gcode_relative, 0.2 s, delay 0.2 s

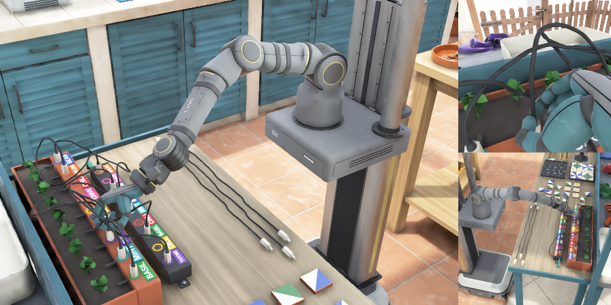R 745 146 107, 49 56 -67, 76 -65 1, 0, tips 17 30 89, 16 46 90, 6 36 59. Base. Camera 954 983 841, -44 -72 -54, -85 52 0

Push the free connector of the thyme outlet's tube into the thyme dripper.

G91 G1 X-0.3 Y-0.3 Z-1.9 A0.0 B0.0 C0.0 S0.4
M100 (thumb) -0.6 -1.6 1.7
M100 (index) -0.4 0.9 0.9
M100 (middle) 0.0 0.1 -1.7
